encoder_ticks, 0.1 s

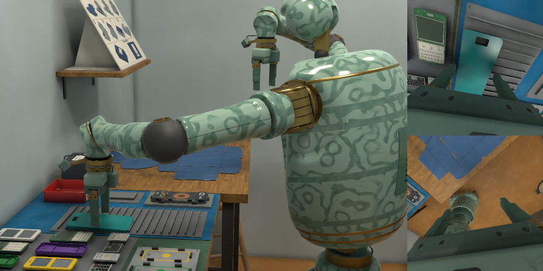R joints 132 61 -88 120 -113 135 -167, 393 -267 293, 0 0 -100, 0 -100 0, 110. L joints 86 65 -83 91 114 -99 82, 518 415 31, 1 0 -100, 44 -90 1, 85. Torso joints 242. Base. Camera -394 1418 548, 51 -83 -23, -85 -52 1
3551,2740,1046,3414,765,3583,151,110,3031,2792,1102,3084,3340,924,2985,85,242,0,0,2048

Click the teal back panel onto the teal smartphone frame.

3551,2740,1046,3415,765,3583,151,110,3022,2788,1101,3075,3330,937,2987,85,242,0,0,2048
